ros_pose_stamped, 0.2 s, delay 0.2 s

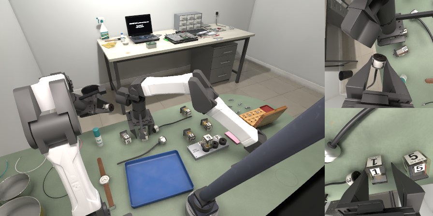R 397 52 13, 19 -2 -98, 11 99 0, 60. L 447 167 175, 27 -67 -69, -74 32 -60, 31. Camera -203 212 611, 74 -33 -59, -42 -91 -2
right_pose: {position: {x: 0.3967, y: 0.0517, z: 0.0129}, orientation: {x: 0.056, y: 0.994, z: -0.005, w: 0.094}}
right_gripper: {position: 0.0600}
left_pose: {position: {x: 0.4467, y: 0.1670, z: 0.1747}, orientation: {x: 0.436, y: -0.810, z: 0.391, w: 0.042}}
left_gripper: {position: 0.0310}

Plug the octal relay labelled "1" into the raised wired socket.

right_pose: {position: {x: 0.3921, y: 0.0501, z: 0.0134}, orientation: {x: 0.058, y: 0.992, z: -0.010, w: 0.113}}
left_pose: {position: {x: 0.4467, y: 0.1673, z: 0.1744}, orientation: {x: 0.436, y: -0.810, z: 0.390, w: 0.042}}
left_gripper: {position: 0.0210}
